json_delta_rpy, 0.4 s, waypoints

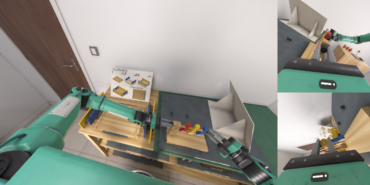R 462 -338 174, 76 64 -7, -9 0 -100, 25. L 464 -113 172, -2 -100 -1, -93 1 36, 23. Base. Camera 135 16 720, 71 16 -68, 22 -98 0

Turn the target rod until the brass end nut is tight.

{"right": {"position": {"x": 0.2, "y": -0.6, "z": 0.5}, "rotation": {"roll": 0.3, "pitch": 0.3, "yaw": 0.0}, "grip": 0.00}, "left": {"position": {"x": -0.8, "y": -0.3, "z": 0.8}, "rotation": {"roll": -1.7, "pitch": -45.5, "yaw": 0.2}, "grip": 0.13}, "base": {"forward": -0.1, "left": 0.1, "turn_left": 0.0}}
